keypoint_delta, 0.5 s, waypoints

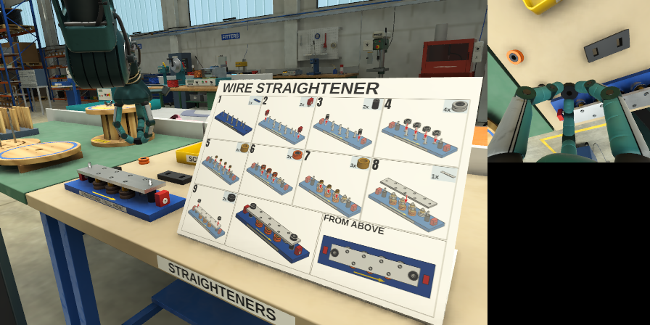R -299 182 907, -1 100 -1, 2 -1 -100, 23, tips 0 -19 152, 18 10 152, -18 10 152. Base. Camera 295, -1 28 96, 100 5 0

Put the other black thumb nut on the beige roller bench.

R558552540506501486497501517t500517492i481486488m519488488 B500500500
